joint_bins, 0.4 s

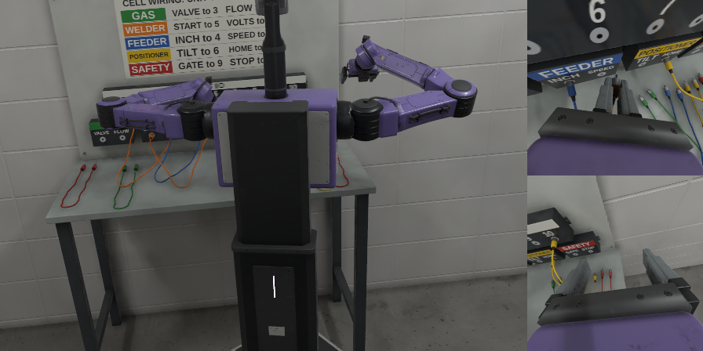R joints 99 72 101 125 46 76 25, 555 -224 1109, 79 18 -59, 23 -97 0, 94. L joints 96 82 84 126 45 62 26, 545 289 969, 70 -14 -70, -19 -98 0, 15. Torso joints 700. Base. Camera -1446 -211 1628, 90 16 -41, 15 -99 -6

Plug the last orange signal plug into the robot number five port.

128 128 128 128 128 128 128 255 151 136 138 129 114 185 134 0 128 128 128 128
